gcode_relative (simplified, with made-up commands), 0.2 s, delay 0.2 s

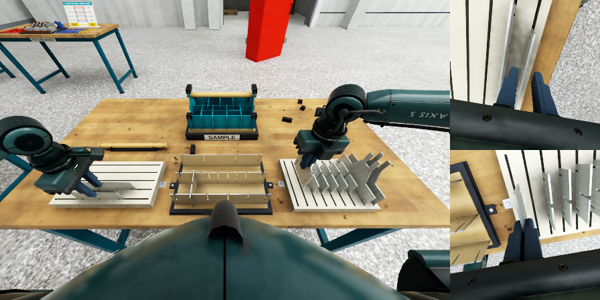R 391 -246 127, 0 0 -100, 1 -100 0, 2. L 327 380 99, 0 0 -100, -100 0 0, 20. Base. Head 0 48. Camera 108 0 508, 67 0 -74, 0 -100 0

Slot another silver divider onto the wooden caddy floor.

T1 G91 G1 X-9.5 Y43.3 Z14.7 A0.0 B0.0 C0.0 S0.3
T2 G91 G1 X-0.2 Y0.0 Z-0.4
